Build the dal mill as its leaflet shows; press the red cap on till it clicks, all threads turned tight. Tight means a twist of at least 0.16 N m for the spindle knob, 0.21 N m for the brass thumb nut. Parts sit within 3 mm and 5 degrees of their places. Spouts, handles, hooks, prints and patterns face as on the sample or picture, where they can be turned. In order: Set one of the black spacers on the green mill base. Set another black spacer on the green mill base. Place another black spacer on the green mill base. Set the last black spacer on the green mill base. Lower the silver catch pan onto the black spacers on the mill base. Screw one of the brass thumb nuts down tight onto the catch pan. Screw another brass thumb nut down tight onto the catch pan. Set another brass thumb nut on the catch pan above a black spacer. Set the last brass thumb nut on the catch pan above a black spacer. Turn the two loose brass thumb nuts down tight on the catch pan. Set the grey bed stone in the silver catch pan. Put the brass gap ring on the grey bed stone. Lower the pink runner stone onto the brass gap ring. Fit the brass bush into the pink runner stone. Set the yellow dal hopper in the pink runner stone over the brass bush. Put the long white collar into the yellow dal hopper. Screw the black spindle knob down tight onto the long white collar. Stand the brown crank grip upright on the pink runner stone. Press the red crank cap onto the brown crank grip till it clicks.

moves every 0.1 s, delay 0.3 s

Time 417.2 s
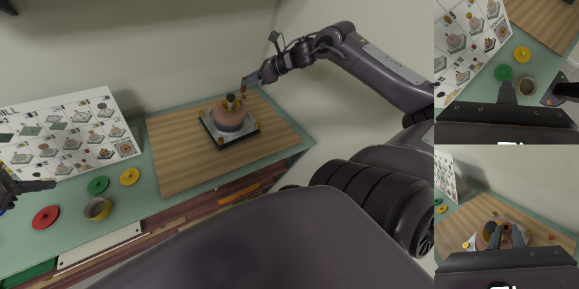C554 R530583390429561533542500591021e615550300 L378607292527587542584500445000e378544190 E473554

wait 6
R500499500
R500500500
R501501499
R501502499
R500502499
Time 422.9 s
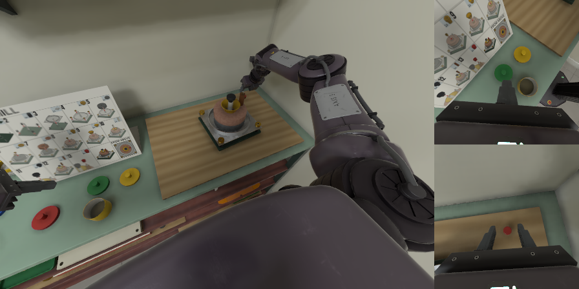C554 R545629441483587547594500534047e567549335 L378607291527587542584500445000e378544189 E473554

hold
hold
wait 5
R500503497
R500508497
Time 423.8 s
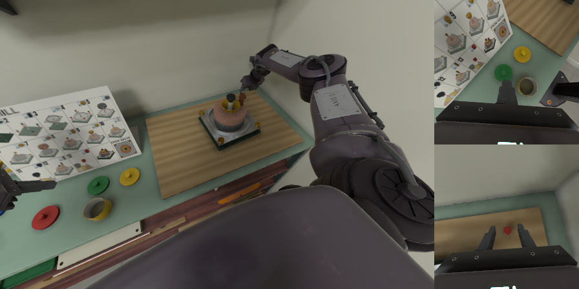C554 R545629441483587547594500534047e567549335 L378607291527587542584500445000e378544189 E473554

R501515497
R501520498
R500517498
R500511498
R501504498
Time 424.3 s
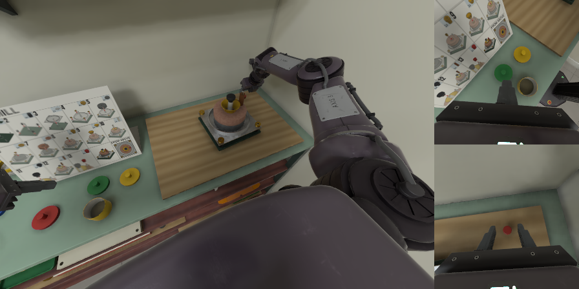C554 R545633441483587547594500534047e567552335 L378607291527587542584500445000e378544189 E473554

R500500498
hold
R501499498500500500460
R501499498500500500460
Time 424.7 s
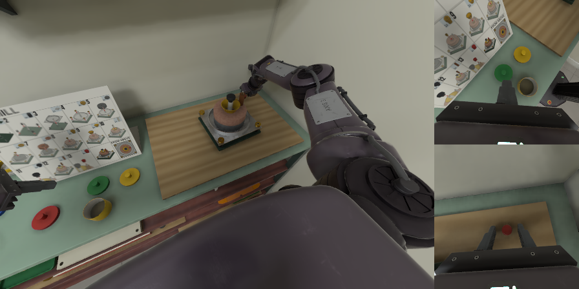C554 R545639441483587547594500535047e565555335 L378607291527587542584500445000e378544189 E473554

R500499498500500500460
hold
R501499497500500500462
hold
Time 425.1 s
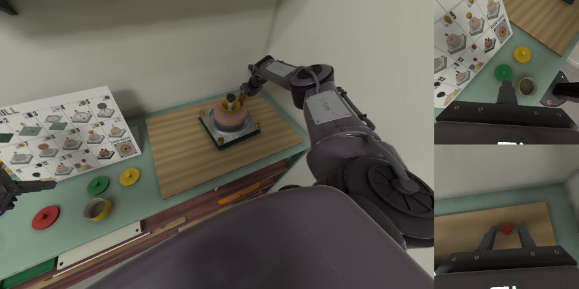C554 R545639441483587547594500534045e565555335 L378607291527587542584500445000e378544189 E473554

R501499498
hold
hold
R500493498
R500485497
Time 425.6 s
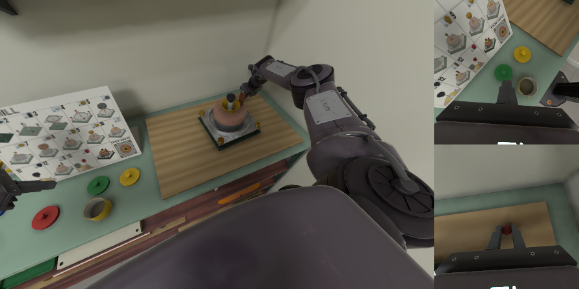C554 R545639441483587547594500534021e565555335 L378607291527587542584500445000e378544189 E473554

R500473495
R500463491
R498455487
R497451483
R497451481
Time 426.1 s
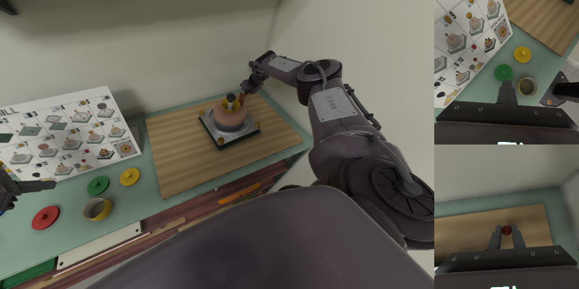C554 R544630440483587547594500534021e571548334 L378607291527587542584500445000e378544189 E473554

R497452481
R496452480e512477490
R496454477
R495458471
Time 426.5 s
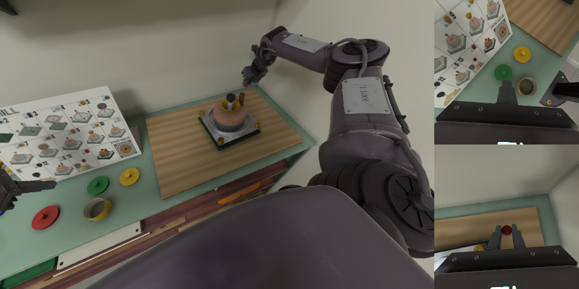C554 R543612434482586547594500534021e579539331 L378607291527587542584500445000e378544189 E473554

R493465464
R492478457
R490491452
R490501450
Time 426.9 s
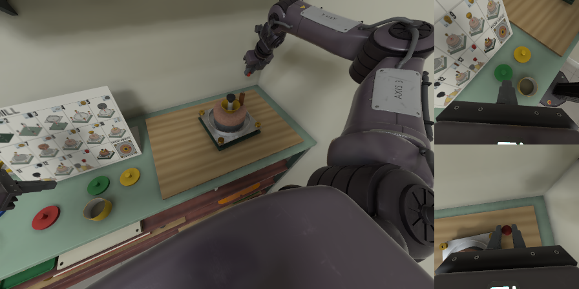C554 R541592424483587547594500534021e587531324 L378608291527587542584500445000e378544189 E473554

R490506451
R490509454
R491511460
R494509471
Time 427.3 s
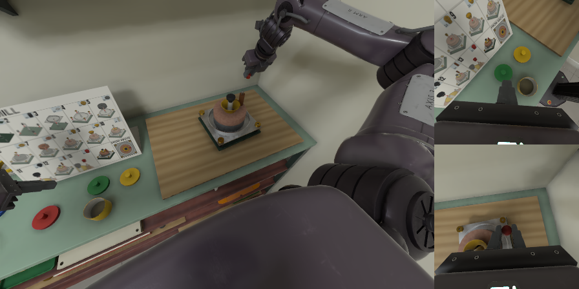C554 R536586404483586547594500534021e598533317 L378608292527587542584500445000e378544189 E473554

R497506482
R499503492
hold
hold
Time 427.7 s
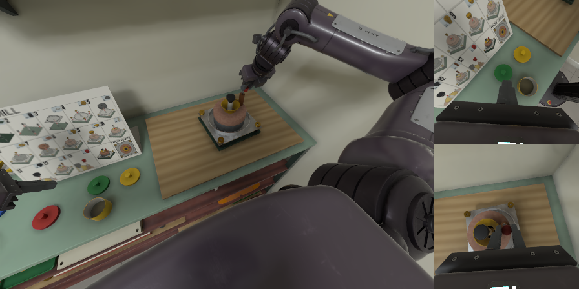C554 R532590387483587547594500534021e605538312 L378608292527587542584500445000e378544190 E473554

R501499499
hold
hold
hold
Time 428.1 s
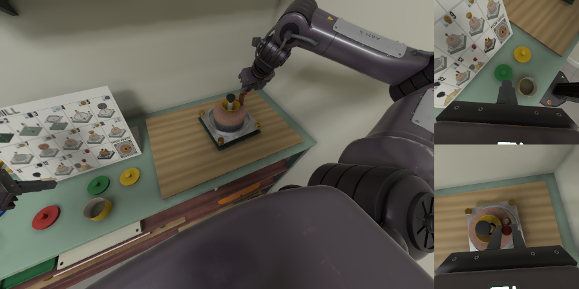C554 R532591385483587547594500534021e605538312 L378608292527587542584500445000e378544190 E473554

hold
R500500500
hold
hold
R501499499
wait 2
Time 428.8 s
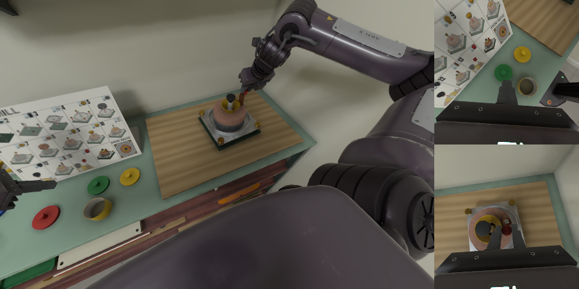C554 R532591386483587547594500534021e605538312 L378608292527587542584500445000e378544190 E473554

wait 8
R499500504
R497500509e492492506
R496500510
R496500510
R498502505
R500502501
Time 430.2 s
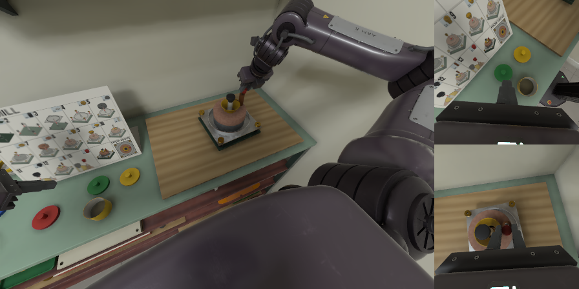C554 R531591389483587547594500534021e603536313 L378607292527587542584500445000e378543190 E473554

R501501499
R501502498
R501502499
R501502499
